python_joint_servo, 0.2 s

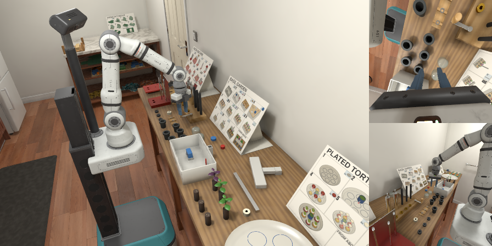R joints 7 4 126 -1 50 57, 429 -51 164, 0 -1 -100, 90 45 -1, 34. Torso joints 511. Base. Camera 87 -1404 920, 21 83 -51, 95 -30 -10
arm.servo_j([0.130, 0.070, 2.203, -0.019, 0.866, 0.991])
arm.gripper.move(0.034)
torso.move(0.511)
base.move(0.000, 0.000, 0.000)

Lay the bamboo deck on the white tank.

arm.servo_j([-0.031, 0.076, 2.180, -0.004, 0.888, 1.194])
